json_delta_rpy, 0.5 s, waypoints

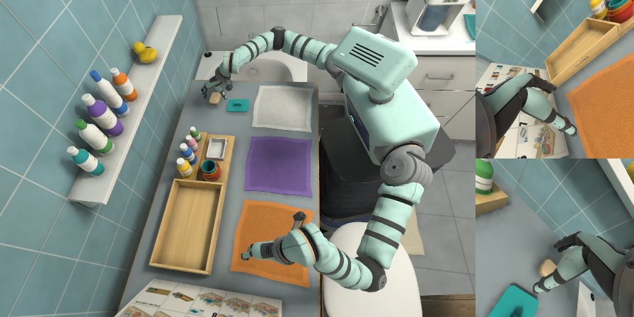R 638 -329 875, 0 0 -100, 93 -36 0, 78, tips 13 -6 104, 18 85 105, 3 85 105. L 581 364 949, 0 0 -100, -99 16 0, 78, tips 12 7 104, 17 -82 106, 3 -85 105. Base. Camera 588 478 1693, 1 -50 -86, -98 18 -11

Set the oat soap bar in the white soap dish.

{"right": {"position": {"x": 6.6, "y": -50.5, "z": -41.5}, "rotation": {"roll": 0.0, "pitch": 0.2, "yaw": -1.6}, "thumb": {"thumb_x": 0.1, "thumb_y": 0.4, "thumb_z": 0.0}, "index": {"index_x": 0.0, "index_y": -0.1, "index_z": -0.1}, "middle": {"middle_x": 0.0, "middle_y": 0.2, "middle_z": 0.0}}, "left": {"position": {"x": 0.1, "y": -0.2, "z": -0.1}, "thumb": {"thumb_x": 0.1, "thumb_y": -0.7, "thumb_z": 0.5}, "index": {"index_x": 0.1, "index_y": -3.6, "index_z": -1.3}, "middle": {"middle_x": 0.1, "middle_y": -0.4, "middle_z": 0.0}}, "base": {"forward": -0.1, "left": 0.0, "turn_left": 0.0}}
